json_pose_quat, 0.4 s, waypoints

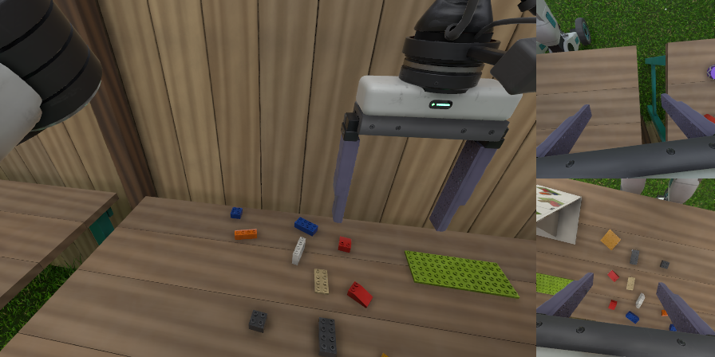R 420 -120 330, 0 0 -100, 2 100 0, 116. L 329 501 256, 0 0 -100, 0 100 0, 128. Base. Camera 158 9 552, 83 9 -56, 11 -99 0
{"right": {"position": [0.420, -0.120, 0.330], "rotation": [0.000, 0.008, 1.000, 0.000], "gripper": 0.116}, "left": {"position": [0.329, 0.501, 0.256], "rotation": [0.000, 0.000, 1.000, 0.001], "gripper": 0.128}, "base": [0.000, 0.000, 0.000]}

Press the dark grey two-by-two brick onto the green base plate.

{"right": {"position": [0.423, -0.035, 0.217], "rotation": [-0.002, 0.046, 0.999, 0.001], "gripper": 0.054}}
